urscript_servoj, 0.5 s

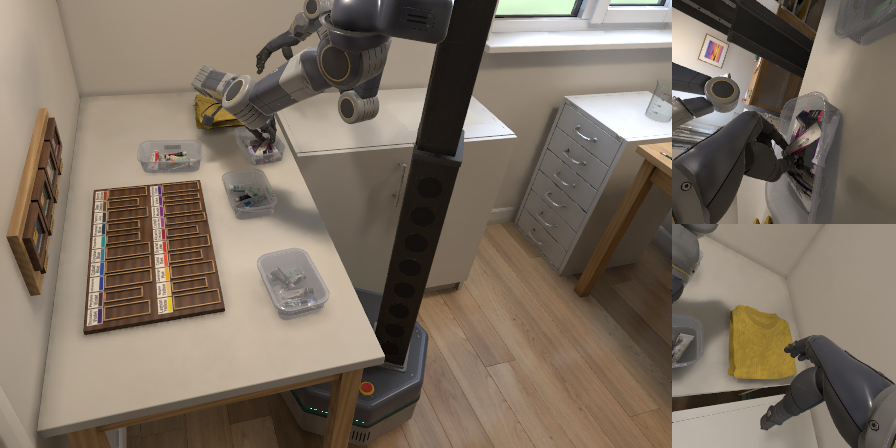R joints 13 10 24 119 18 -98 -30, 402 -340 153, 0 0 -100, 100 0 0, 96, tips 15 -12 123, 21 106 124, 4 106 125, -13 107 122, -28 104 102. L joints -23 57 -55 25 90 -98 -152, 367 -140 32, -17 -40 -90, 98 -9 -15, 0, tips 15 -38 123, 16 -62 125, 6 -43 67, -10 -41 60, -21 -40 54. Torso joints 666. Base. Camera -73 1126 804, 13 -77 -63, -97 -23 9
servoj([0.2280, 0.1819, 0.4162, 2.0801, 0.3082, -1.7085, -0.5307]) # right
rq_move(0) # right
set_thumb([0.015, -0.012, 0.123]) # right
set_index([0.021, 0.106, 0.124]) # right
set_middle([0.004, 0.106, 0.125]) # right
set_ring([-0.013, 0.107, 0.122]) # right
set_little([-0.028, 0.104, 0.102]) # right
servoj([-0.3934, 0.9905, -0.9546, 0.4414, 1.5718, -1.7159, -2.6465]) # left
rq_move(255) # left
set_thumb([0.015, -0.038, 0.123]) # left
set_index([0.016, -0.062, 0.125]) # left
set_middle([0.006, -0.043, 0.067]) # left
set_ring([-0.010, -0.041, 0.060]) # left
set_little([-0.021, -0.040, 0.054]) # left
set_torso([0.666])
set_base([0.000, 0.000, 0.0000])

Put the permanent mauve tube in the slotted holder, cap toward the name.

servoj([0.2284, 0.1830, 0.4165, 2.0794, 0.3082, -1.7091, -0.5313]) # right
servoj([-0.4225, 1.0088, -0.9467, 0.4020, 1.5745, -1.7122, -2.6548]) # left
rq_move(254) # left
set_thumb([0.017, -0.051, 0.118]) # left
set_index([0.018, -0.047, 0.120]) # left
set_middle([0.006, -0.044, 0.063]) # left
set_ring([-0.010, -0.042, 0.058]) # left
set_little([-0.021, -0.042, 0.052]) # left
